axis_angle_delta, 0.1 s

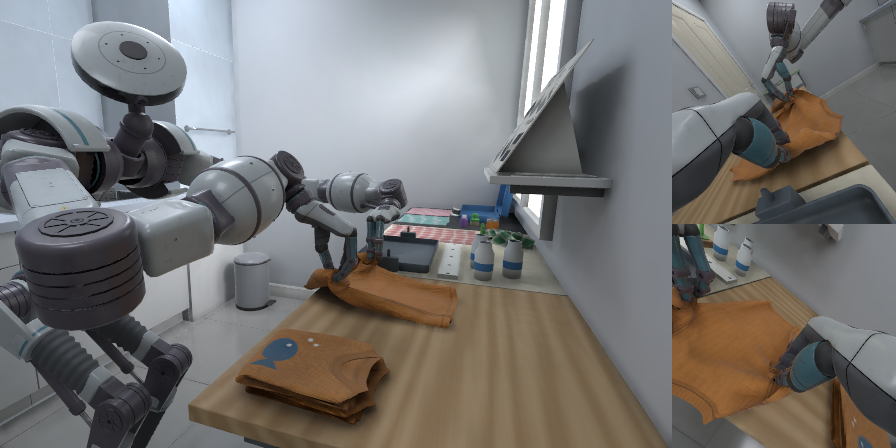R 692 -69 86, 4 0 -100, 100 -3 4, 0, tips 21 48 154, 31 65 155, 5 62 155. L 766 172 66, -5 -42 -91, 12 90 -42, 0, tips 19 -48 154, 30 -65 156, 6 -63 154. Base. Camera 816 -886 358, -15 97 -19, 99 15 1

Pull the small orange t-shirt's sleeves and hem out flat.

right position: -0.3 -1.7 0.7; rotation: 0.05 0.20 0.98 2.8; thumb: 0.4 3.7 -1.7; index: -0.2 -2.4 -1.2; middle: 0.2 -1.2 -0.7
left position: 0.0 0.0 0.0; thumb: 0.7 -3.8 -1.7; index: -0.1 2.7 -1.2; middle: 0.1 1.0 -0.5
base: 0.0 0.0 0.0
